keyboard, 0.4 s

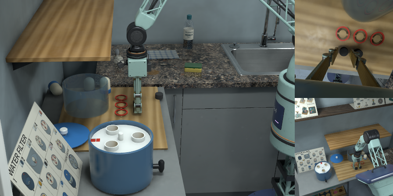R -40 910 1760, 1 100 0, -5 0 100, 54. Camera 946, 0 45 90, 100 0 0

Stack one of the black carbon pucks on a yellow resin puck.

> x31
